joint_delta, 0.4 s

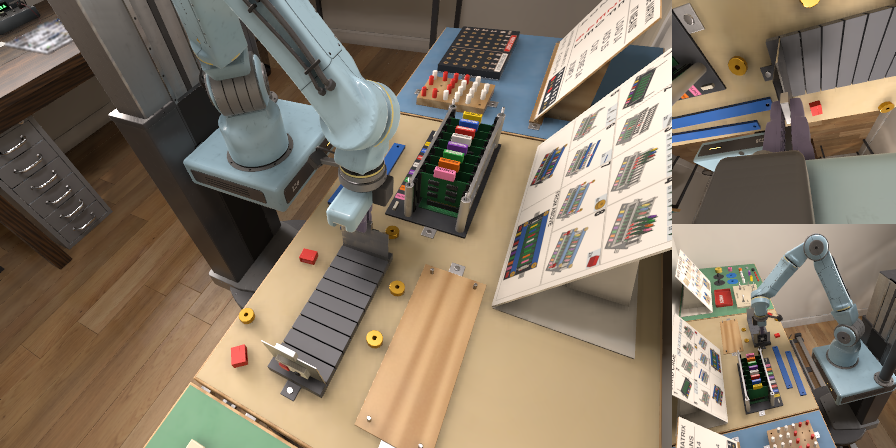R joints 53 27 35 120 -41 47 -10, 438 -191 98, -1 -5 -100, -1 -100 5, 7. Torso joints 460. Base. Camera 630 -546 567, -37 53 -76, 88 46 -11

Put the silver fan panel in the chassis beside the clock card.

R532464533476541561428493 B500500500
